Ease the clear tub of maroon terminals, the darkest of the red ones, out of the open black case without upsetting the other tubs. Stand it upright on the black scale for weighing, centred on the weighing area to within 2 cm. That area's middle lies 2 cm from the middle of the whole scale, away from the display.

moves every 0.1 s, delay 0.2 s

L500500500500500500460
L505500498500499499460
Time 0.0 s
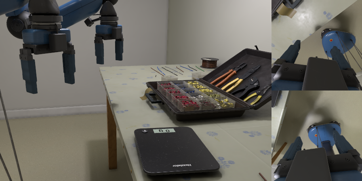C516 R451537395500600500441500419094e373495394 L477537485500600500441500419094e402504480

L513499496500496498460
L527499493499493497500
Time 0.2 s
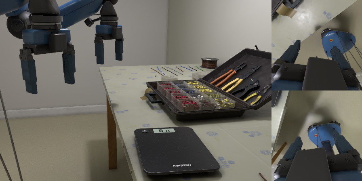C516 R451537395500600500441500419094e373495394 L478537485500600500441500419094e402504480

L541499489499490495460
L549499486499487494460
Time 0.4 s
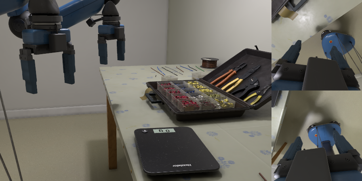C516 R451537395500600500441500419094e373495394 L480537484501600500443501418089e403504480

L552499485498486493460
L553498485498486493472
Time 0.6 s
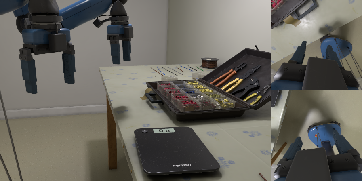C516 R451537395500600500441500419094e373495394 L491537481506600500451503413053e410503480

L553498485498486493500
L553498485498486493500
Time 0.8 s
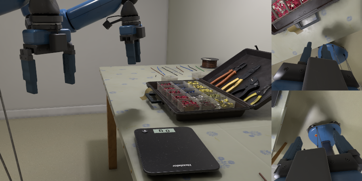C516 R452537395500600500441500419094e373495394 L503537477511599499461503408025e418502480

L553498486499486493500
L553498486499486493500
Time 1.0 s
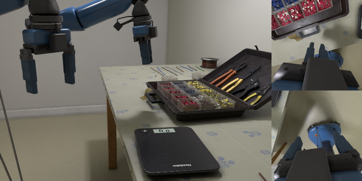C516 R451537395500600500441500419094e373495394 L515537474516599499472504404018e426499479

L554498486498486492500
L554498486498486492500
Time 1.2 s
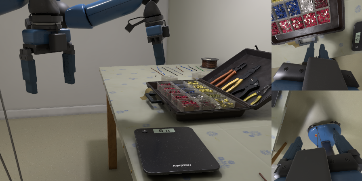C516 R451537395500600500441500419094e373495394 L524536472519598500480504402018e434496477

L553498486499485493500
L552498487499486493500
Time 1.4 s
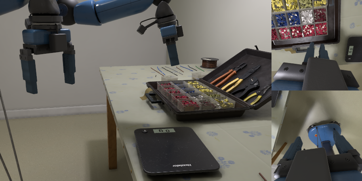C516 R451537395500600500441500419094e373495394 L538536468526597501493503400018e443492475

L550498486499487493500
L541498489499489494500
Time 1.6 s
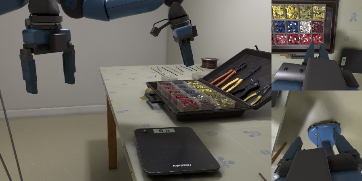C516 R451537395500600500441500419094e373495394 L550536464530595504505503400018e451486473

L529498493499492495500
L515499496499496497500
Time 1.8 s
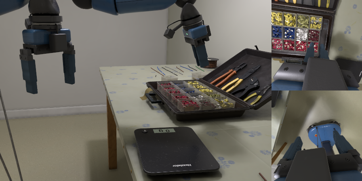C516 R451537395500600500441500419094e373495394 L561536461534594506514501401018e460479471

L505499499
hold
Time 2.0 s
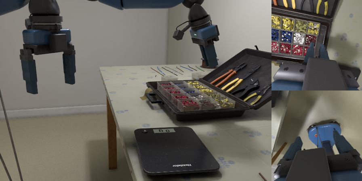C516 R452537395500600500441500419094e373495394 L566535460536593507519500402018e466472469

hold
hold
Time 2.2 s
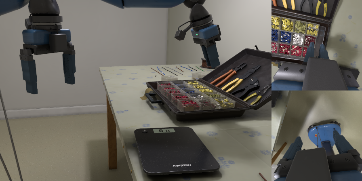C516 R452537395500600500441500419094e373495394 L567535460536593507520500402018e467471468

R500502500 L500502500
R500508500e500508500 L500508500e500508500
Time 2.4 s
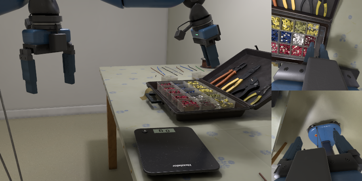C516 R451537395500600500441500419094e373495394 L566535460537593507520500402018e467471469

R499516500e500517500 L500515500e500517500
R499522500e499522500 L500522500e500521500
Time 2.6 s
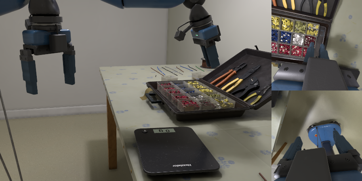C516 R452538395500600500441500419094e373495394 L567536460537593507519500402018e467471469

R500526500e499521500 L500526500e501520499
R500524500e500520500 L500524500e500519500
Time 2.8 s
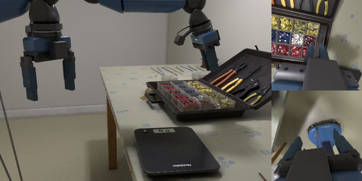C516 R451543395500600500441500419094e373498394 L566540460537593507519500402018e467474469

R500519500e500520500 L500519500e500520500
R500518500e500520500 L500518500e500520500
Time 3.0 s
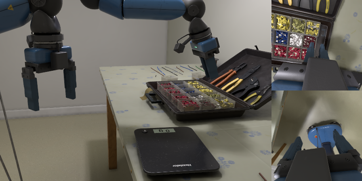C516 R451549395500600500441500419094e373503394 L566547460536593507519500402018e467479469

R499519500e500520500 L499519500e500521500
R499519500e500520500 L500519500e500520500
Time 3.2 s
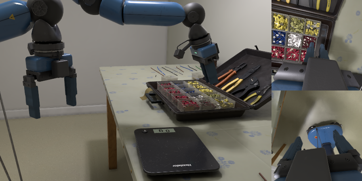C516 R452553395500600500441500419094e373508394 L567551460537593507519500402018e467483469

R500518500e500520500 L500519500e500521500
R500515500e501520500 L500514500e499522500
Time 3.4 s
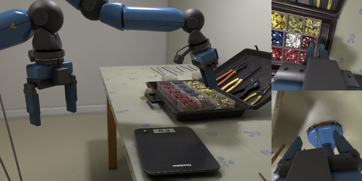C516 R451557395500600500441500419094e373512394 L566555460537593507519500402018e467488469

R500507500e501513500 L499507500e499515500
R500501500
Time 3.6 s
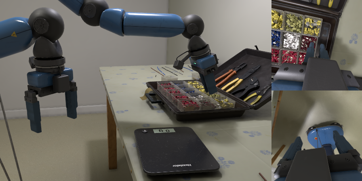C516 R451561395500600500441500419094e373517394 L567559460536593507519500402018e467492468

hold
hold
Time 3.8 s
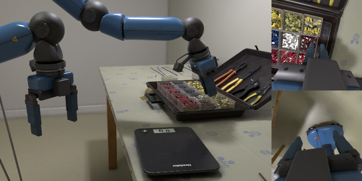C516 R452562395500600500441500419094e373520394 L567560460536593507519500402018e467496469

hold
L500504500
